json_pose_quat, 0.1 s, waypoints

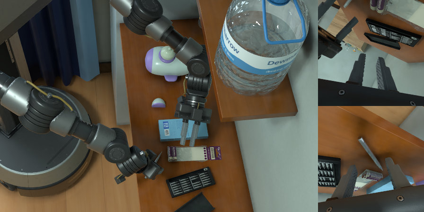R 708 -24 36, 10 47 -88, -99 8 -7, 54. L 763 82 115, 41 -78 -47, 78 57 -27, 22. Camera 1043 -600 1691, -24 41 -88, 79 61 7
{"right": {"position": [0.708, -0.024, 0.036], "rotation": [0.202, -0.662, 0.708, 0.141], "gripper": 0.054}, "left": {"position": [0.763, 0.082, 0.115], "rotation": [0.392, 0.328, 0.793, -0.331], "gripper": 0.022}}

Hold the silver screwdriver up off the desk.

{"right": {"position": [0.707, -0.023, 0.034], "rotation": [0.186, -0.659, 0.712, 0.155], "gripper": 0.025}, "left": {"position": [0.763, 0.082, 0.114], "rotation": [0.390, 0.326, 0.796, -0.329]}}
